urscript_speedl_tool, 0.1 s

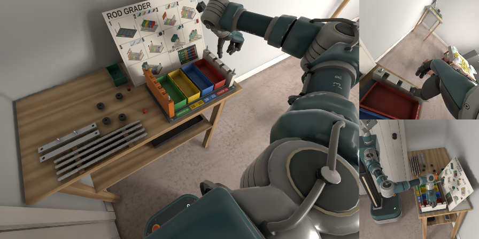R 196 435 599, 3 100 2, 86 -4 51, 34, tips 15 22 125, 24 71 125, 7 71 125, -10 40 66, -22 39 60. Base. Head -32 59. Camera 562, 0 86 52, 100 0 0

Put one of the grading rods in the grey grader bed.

speedl(in_tool([0.045, -0.048, 0.005, 0.00, 0.00, 0.00]), a=5)
rq_move(166)
set_thumb([0.000, 0.000, 0.000])
set_index([0.000, 0.000, 0.000])
set_middle([0.000, 0.000, 0.000])
set_ring([0.000, 0.000, 0.000])
set_little([0.000, 0.000, 0.000])
set_base([0.000, 0.000, 0.00])
set_head([0.00, 0.00])
